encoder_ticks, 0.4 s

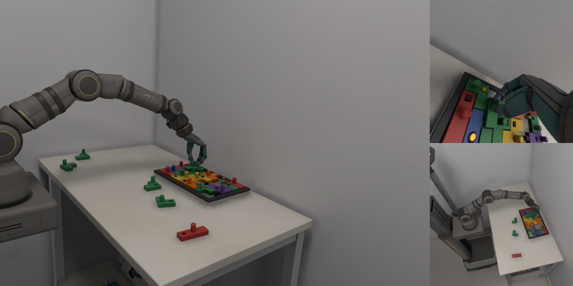R joints -5 52 -8 59 -19 41 37, 673 -30 53, -9 -5 -99, 90 -42 -6, 6, tips 12 30 105, 20 47 105, 5 49 105. Torso joints 525. Base. Camera -58 -972 435, 64 73 -25, 76 -64 7
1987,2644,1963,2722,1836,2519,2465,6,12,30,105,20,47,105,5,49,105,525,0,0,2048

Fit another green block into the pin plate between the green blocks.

1985,2654,1958,2732,1834,2501,2473,0,12,37,103,20,45,104,5,43,103,525,0,0,2048
